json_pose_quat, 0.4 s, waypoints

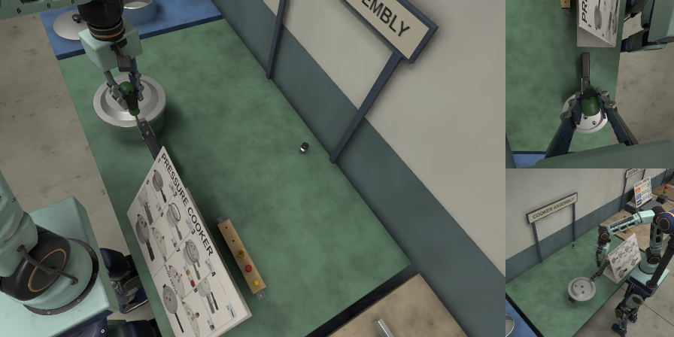R 302 306 1169, 0 0 -100, -96 -28 0, 30. Base. Camera 246 -271 1767, 32 39 -86, 86 -49 10
{"arm": {"position": [0.302, 0.306, 1.169], "rotation": [0.001, 0.800, -0.600, -0.002], "gripper": 0.030}, "base": [0.000, 0.000, 0.000]}

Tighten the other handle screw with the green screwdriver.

{"arm": {"position": [0.306, 0.305, 1.170], "rotation": [0.001, 0.983, -0.181, -0.006], "gripper": 0.021}}
